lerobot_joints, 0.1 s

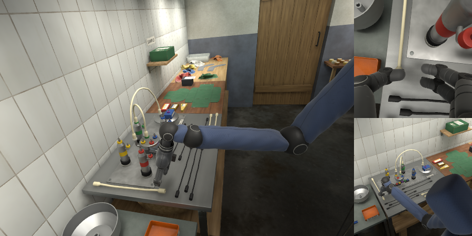R joints 27 8 1 81 8 -92 98, 937 -385 57, 27 -13 -95, -35 -94 3, 29, tips 0 -27 158, 15 25 160, -15 25 160. Torso joints 937. Base. Camera 882 290 701, -7 -88 -47, -98 14 -12
{"j1.pos": 27.4, "j2.pos": 8.0, "j3.pos": 0.8, "j4.pos": 80.8, "j5.pos": 8.5, "j6.pos": -92.1, "j7.pos": 98.1, "grip.pos": 19, "thumb_x.pos": 0.0, "thumb_y.pos": -26.7, "thumb_z.pos": 158.5, "index_x.pos": 15.2, "index_y.pos": 24.7, "index_z.pos": 160.0, "middle_x.pos": -15.2, "middle_y.pos": 25.4, "middle_z.pos": 160.1, "t1.pos": 936.8, "forward.pos": 0.0, "left.pos": 0.0, "turn_left.pos": 0.0}

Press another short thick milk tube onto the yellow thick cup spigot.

{"j1.pos": 30.9, "j2.pos": 5.2, "j3.pos": 4.1, "j4.pos": 75.0, "j5.pos": 8.4, "j6.pos": -96.0, "j7.pos": 97.1, "grip.pos": 19, "thumb_x.pos": 0.0, "thumb_y.pos": -27.4, "thumb_z.pos": 158.4, "index_x.pos": 15.2, "index_y.pos": 24.6, "index_z.pos": 160.0, "middle_x.pos": -15.2, "middle_y.pos": 25.2, "middle_z.pos": 159.9, "t1.pos": 936.8, "forward.pos": 0.0, "left.pos": 0.0, "turn_left.pos": 0.0}
